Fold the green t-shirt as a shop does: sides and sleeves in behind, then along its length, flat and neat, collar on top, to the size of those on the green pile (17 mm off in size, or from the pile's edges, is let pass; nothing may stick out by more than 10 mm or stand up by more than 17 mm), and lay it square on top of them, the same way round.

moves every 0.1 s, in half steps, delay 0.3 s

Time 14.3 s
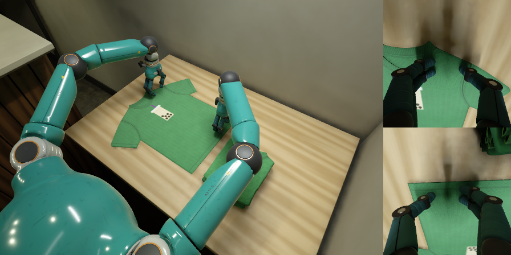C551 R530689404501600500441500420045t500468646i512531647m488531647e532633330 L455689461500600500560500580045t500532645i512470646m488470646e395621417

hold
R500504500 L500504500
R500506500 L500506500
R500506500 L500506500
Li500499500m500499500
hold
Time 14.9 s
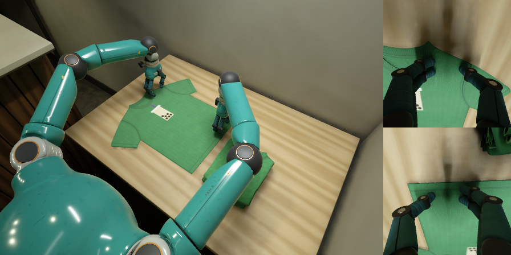C551 R530689404500600500441500420045t500468646i512531647m488531647e532633330 L455689461500600500560500580045t500532645i512470646m488470646e395621417

hold
Rt500503499i500498499m500498499 L500504500t500497500i500502500m500502500
Rt500510498i500493499m500493499 Lt500489498i500508499m500508499
Rt500519495i500486497m500486497 Lt500479494i500516497m500516497
Rt500526490i500479494m500479494 Lt500472489i500523494m500523494
Rt500519493i500483496m500483496 Lt500481493i500517495m500517495
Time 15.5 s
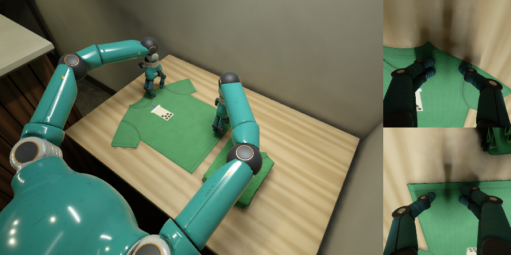C551 R530689404500600500441500420044t500469646i512530646m488530646e532634330 L455689461500600500560500580045t500531645i512470646m488470646e395622417

Rt500507499i500492499m500492499 L500502500t500494500i500508499m500508499
R500500500t500498503i500499501m500499501 Lt500503503i500500501m500500501
Rt500491505i500506503m500506503 Lt500510505i500493503m500493503
Rt500485506i500511504m500511504 Lt500517506i500487504m500487504
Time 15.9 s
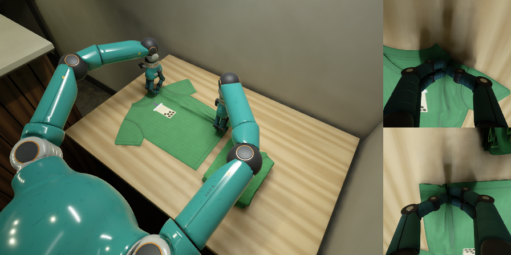C551 R530690404500600500441500420000t500494637i512511642m488511642e532634330 L455690461500600500560500580000t500504637i512491641m488491641e395622417

Rt500484505i500512503m500512503 Lt500517505i500486504m500486504
Rt500486503i500511502m500510502 Lm500489503
R500504500499500502500t500489502i500509501m500508501 Lt500508502i500492502m500491502
Rt500492501i500507501m500506501 Li500493502m500492502
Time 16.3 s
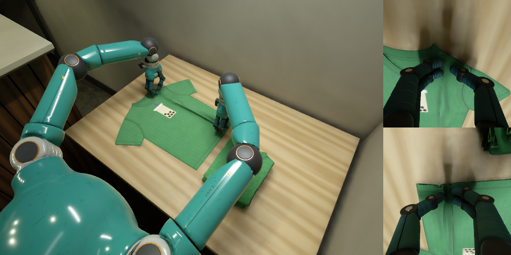C551 R530690404501600500441500420011t500487642i512515645m488515645e532634330 L455690461500600500560500580011t500514642i512486644m488486644e395622417

Rt500495501i500505501m500505501 L500504500t500505502i500493502m500492502
Rt500499501i500502501m500502501 Lt500504501
Rt500511498i500493499m500493499 Lt500497499i500501500m500501500
Rt500522493i500484496m500484496 Lt500490497i500507498m500507498
